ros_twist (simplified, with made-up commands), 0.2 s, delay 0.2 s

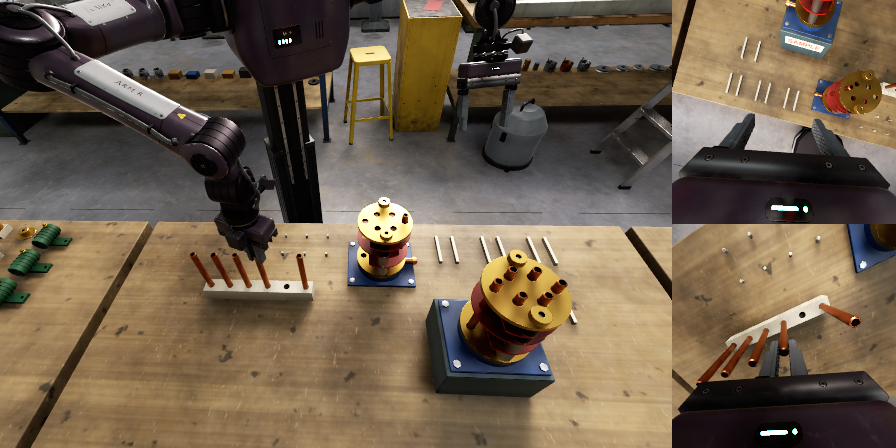R 434 -273 168, 0 -1 -100, 76 65 0, 13. L 478 269 349, 37 -13 -92, -34 -94 0, 82. Base. Camera 898 -288 736, -61 28 -75, 46 89 -4

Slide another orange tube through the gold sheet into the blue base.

right_twist: {linear: {x: -0.012, y: 0.041, z: 0.174}, angular: {x: 0.00, y: 0.00, z: 0.00}}
right_gripper: {position: 0.000}
left_twist: {linear: {x: 0.000, y: -0.002, z: 0.000}, angular: {x: 0.00, y: 0.00, z: 0.00}}
left_gripper: {position: 0.082}
cmd_vel: {linear: {x: 0.000, y: 0.000}, angular: {z: 0.00}}
